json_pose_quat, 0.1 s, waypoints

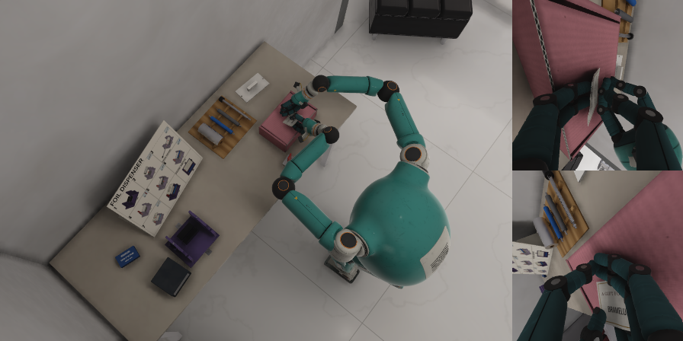R 675 -109 96, 36 57 -73, -39 -62 -68, 0, tips 0 -5 145, 12 3 145, -12 3 147. L 605 -99 110, 81 -3 -59, 59 -2 81, 16, tips 0 17 146, 12 -16 147, -12 -16 146. Base. Camera 128 660 1981, 23 -24 -94, -76 -65 -2
{"right": {"position": [0.675, -0.109, 0.096], "rotation": [0.350, -0.894, 0.260, -0.102], "gripper": 0.000, "thumb": [0.000, -0.005, 0.145], "index": [0.012, 0.003, 0.145], "middle": [-0.012, 0.003, 0.147]}, "left": {"position": [0.605, -0.099, 0.110], "rotation": [0.328, 0.642, 0.617, 0.316], "gripper": 0.016, "thumb": [0.000, 0.017, 0.146], "index": [0.012, -0.016, 0.147], "middle": [-0.012, -0.016, 0.146]}, "base": [0.000, 0.000, 0.000]}

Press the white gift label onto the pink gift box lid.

{"right": {"position": [0.674, -0.108, 0.091], "rotation": [0.351, -0.894, 0.259, -0.099], "thumb": [0.000, -0.002, 0.144], "index": [0.012, 0.006, 0.145], "middle": [-0.012, 0.001, 0.146]}, "left": {"position": [0.599, -0.097, 0.110], "rotation": [0.327, 0.642, 0.618, 0.315], "middle": [-0.012, -0.016, 0.147]}}
